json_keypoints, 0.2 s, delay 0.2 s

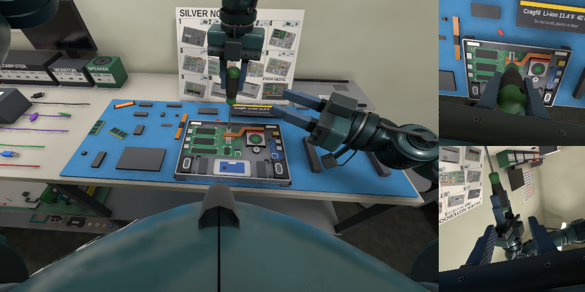R 402 -132 210, 57 82 0, -82 57 0, 50. L 503 -33 188, -1 2 -100, -19 -98 -1, 33. Base. Head 0 52. Camera 106 0 439, 62 0 -78, 0 -100 0
{"right": {"points": [333.8, -230.9, 209.9, 430.7, -151.8, 210.0, 372.7, -112.0, 210.2]}, "left": {"points": [504.1, -35.0, 308.4, 497.6, -59.0, 188.1, 507.7, -7.3, 188.8]}, "base": [0.0, 0.0, 0.000], "head": [-0.002, 0.899]}

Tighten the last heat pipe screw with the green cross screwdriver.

{"right": {"points": [333.3, -230.7, 210.1, 430.2, -151.7, 210.4, 372.1, -111.9, 210.5]}, "left": {"points": [486.1, -49.8, 343.4, 479.0, -63.1, 223.3, 489.9, -33.1, 223.5]}}
